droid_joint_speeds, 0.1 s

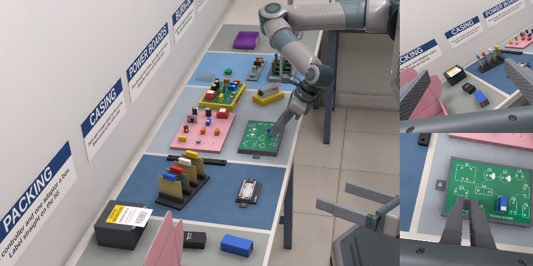R joints 88 12 -106 129 -127 100 129, 505 -19 832, 53 -10 -84, -18 -98 0, 11. L joints -10 38 72 106 116 -90 120, 381 594 1037, 82 -57 -7, -57 -77 -28, 128. Torso joints 631. Base. Camera 549 1652 1871, 11 -84 -53, -99 -8 -7

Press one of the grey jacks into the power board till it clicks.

[-0.02, -0.02, -0.04, -0.02, -0.04, -0.02, 0.02, 1.00, 0.00, 0.00, 0.00, -0.01, 0.00, 0.00, 0.00, 0.00, -0.002, 0.000, 0.000, 0.00]
